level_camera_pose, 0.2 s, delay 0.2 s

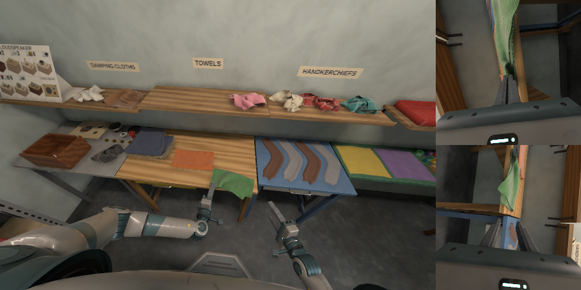R 266 771 266, -21 32 92, 7 -94 34, 44. L -28 800 400, 22 24 95, -5 97 -24, 3. Base. Camera 1607, 0 74 67, 100 0 0
R566693317479532592507406534044 L493700350522524595495597476003 B500500500

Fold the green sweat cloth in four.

R546703320497514599503401515048 L493700350522524595495597476000
